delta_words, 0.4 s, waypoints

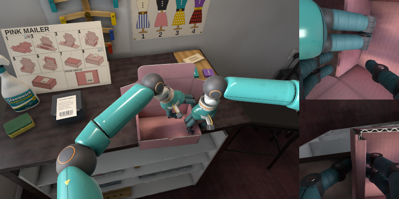R 199 631 399, -4 100 -1, -99 -4 -14, 3, tips 0 -2 143, 12 19 145, -12 19 145. L 154 578 445, 60 79 16, -76 62 -20, 50, tips 0 34 146, 12 -33 147, -12 -33 146. Base. Camera 662, 1 75 66, 100 -1 0

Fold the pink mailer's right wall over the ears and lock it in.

R down 2 tipaway 0 close 3t500520487i500486495m500485494 L left 8 down 16 near 1 tipnear 1 close 1t500500500i500500500m500500500 B500500500
